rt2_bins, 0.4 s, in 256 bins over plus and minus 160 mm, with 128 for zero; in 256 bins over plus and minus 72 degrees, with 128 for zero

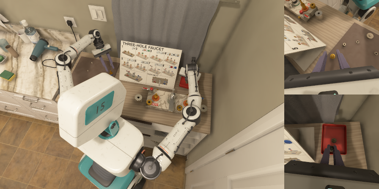R 727 -135 77, 38 6 -92, 16 -99 0, 14. L 487 393 92, -20 -48 -85, -92 38 0, 40. Base. Camera -54 -275 1115, 41 29 -86, 56 -83 -1

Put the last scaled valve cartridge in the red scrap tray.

0 128 127 106 128 128 128 255 129 129 101 128 128 128 176 128 128 128
